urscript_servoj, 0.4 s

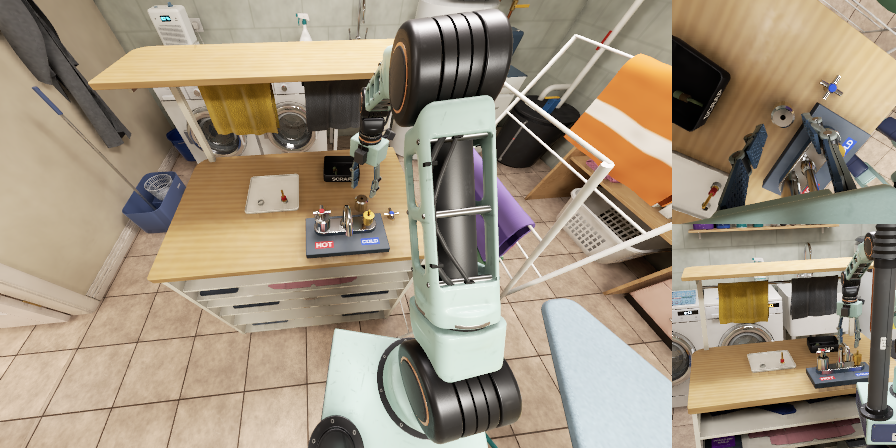R joints -20 38 -8 86 6 56 41, 568 134 106, 0 -1 -100, -51 -86 1, 63. Torso joints 367. Camera -7 146 645, 60 9 -80, 15 -99 0
servoj([-0.3419, 0.6646, -0.1387, 1.5081, 0.0969, 0.9811, 0.7095])
rq_move(138)
set_torso([0.367])

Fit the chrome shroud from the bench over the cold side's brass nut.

servoj([-0.3427, 0.6783, -0.1383, 1.5152, 0.1021, 0.9550, 0.7129])
